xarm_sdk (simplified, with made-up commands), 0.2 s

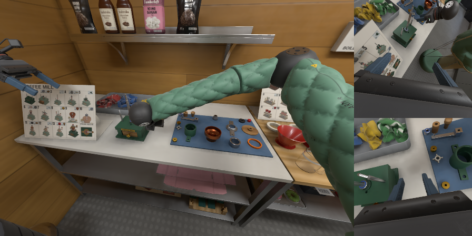R 601 236 101, 67 5 -74, 6 -100 0, 47. L 470 635 312, 19 -67 -72, -89 -42 15, 110. Camera 144 27 487, 80 18 -58, 22 -98 0
right.set_servo_cartesian([601.0, 235.8, 101.3, -179.6, -42.4, 3.3])
right.set_gripper_position(364)
left.set_servo_cartesian([470.2, 634.7, 311.9, 167.9, -42.4, -56.7])
left.set_gripper_position(850)

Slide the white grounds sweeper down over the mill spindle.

right.set_servo_cartesian([627.8, 190.3, 83.8, -180.5, -41.9, 2.4])
left.set_servo_cartesian([470.5, 634.6, 311.8, 167.9, -42.4, -56.7])
